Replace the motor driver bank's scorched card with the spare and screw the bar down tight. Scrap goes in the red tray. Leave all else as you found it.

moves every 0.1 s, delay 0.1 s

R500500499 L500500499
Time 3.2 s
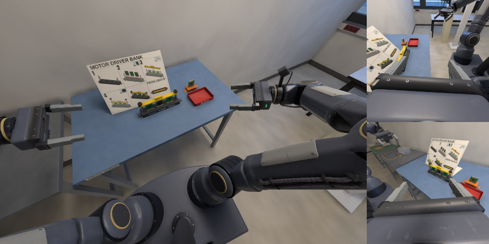C556 R547590342408530524526503596110e573537264 L420581306583535542543506410110e418534225

B501496502
B504486506
B509472511
B514460516
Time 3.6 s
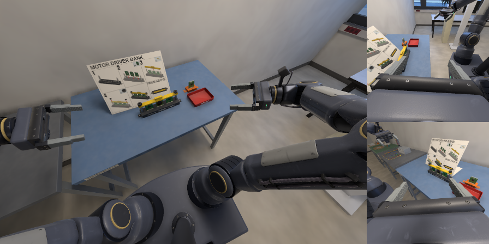C556 R548590342408530524526503596110e573537263 L420581306584535542543506410110e417534224

B517450520
B520442524
B520440524
B520440525
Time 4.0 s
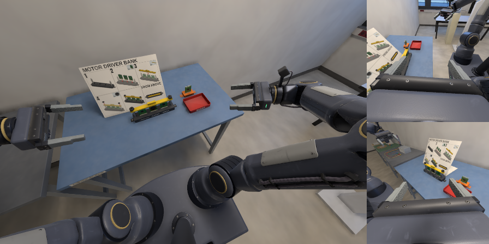C556 R547590342408530524526503596110e573537264 L420581306583535542543506410110e418534225

B519443523
B516453519
B512463515
B507477510
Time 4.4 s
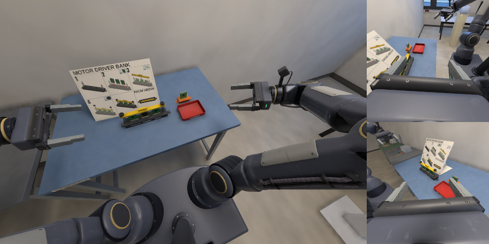C556 R547590341407529524526504596110e572537263 L420581305583536542543506410110e417534224

hold
hold
hold
hold
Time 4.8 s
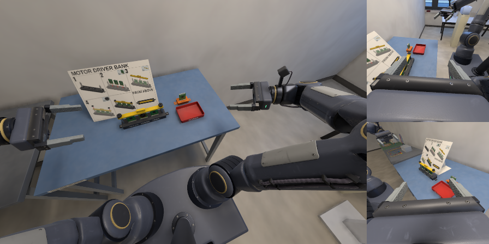C556 R547590342408530524526503596110e574537264 L420581306583535542543506410110e418534225

hold
L501499500
hold
hold
hold
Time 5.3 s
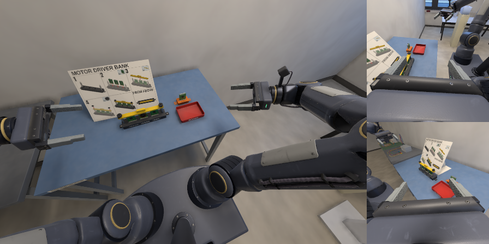C556 R547590342408530524526503596110e573537264 L420581306583535542543506410110e418534225

L500500500
L500500504501499500500
L501501510502498500500
L501501517504496501500
L501502523505495501500
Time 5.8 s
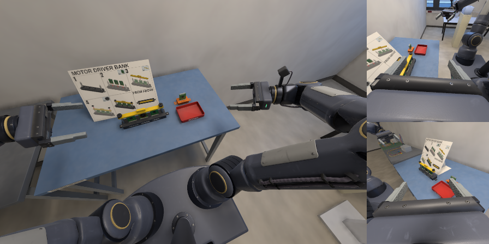C556 R547590342408530524526503596110e573537264 L420581310582534546545509411110e417534226

L501502530507493501500
L502503536508491501500
L501503541508488501500
L500503544508487501500
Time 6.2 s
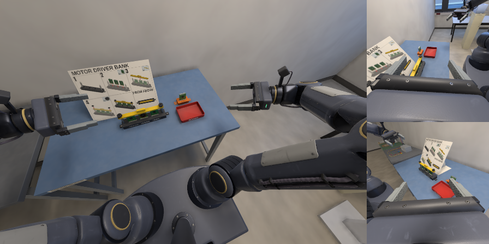C556 R547590342408530524526503596110e573537264 L421583324575530559556518419110e415534229

L498504545507485501500e490503509
L497506546506484501500e488504509
L494508547505481500500e487505510
L494510544503481500500e487505511
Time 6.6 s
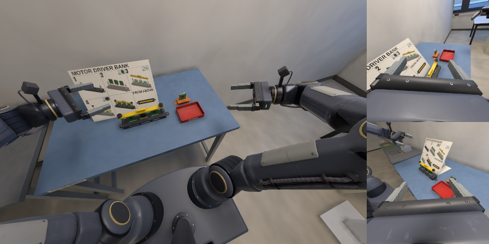C556 R547590342408530524526503596110e573537264 L420585343561525576571525435110e411536234

L492514540501479500500e486506510
L490518535498479500500e485507510
L490523528495479499500e485508510
L490526522492480499500e485509509
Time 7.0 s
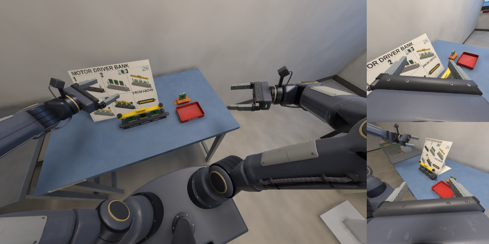C556 R547590342408530524526503596110e573537264 L416594360534528590588523459110e404539238

L492530514489481499500e484510508
L492531506487482499500e484510506
L493531498485484499500e486509504
L494530491483485499500e487508502
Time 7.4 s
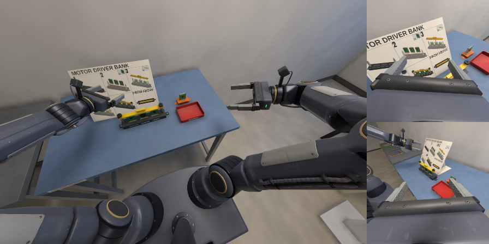C556 R547590342408530524526503596110e573536264 L413606362513545588596515478110e398543241

L494528485482486499500
L495526479481488498500
L496523475481490497500e492506495
L498519473482492497500e492506494
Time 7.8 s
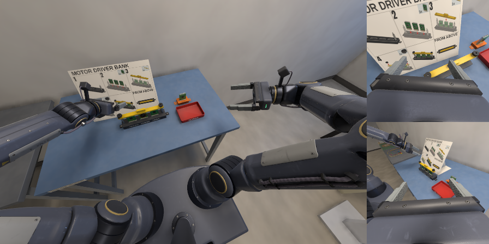C556 R547590342408530524526503596110e573536264 L411617353501567575599508491110e394545240

L500515472483494497500e494504494
L502511473485495497500e496502494
L503509476487496497500
L504507479489498497500
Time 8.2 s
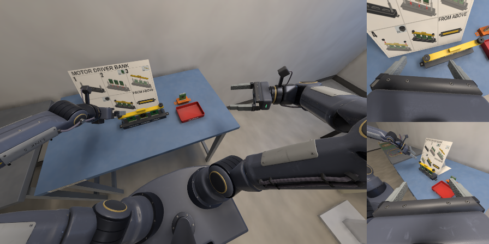C556 R547590342408530524526503596110e573536264 L412622343500580559600503496110e393546238

L504504483491499497500
L503502489494500498500
L502501494
hold
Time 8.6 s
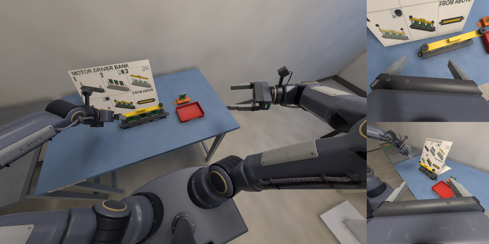C556 R547590342408530524526503596110e573536264 L413623339502584554600500496110e392546237

L500499499
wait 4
L500499498
hold
hold
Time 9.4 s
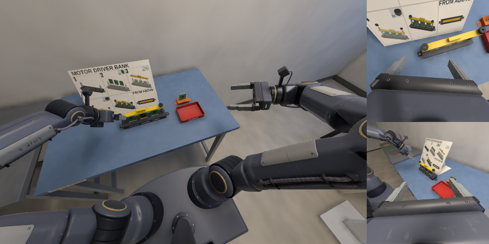C556 R547590342408530524526503596110e573536264 L413623339502584554600500496110e393546237

hold
hold
R498499502
R495499507501501499500
R492499514503503498500
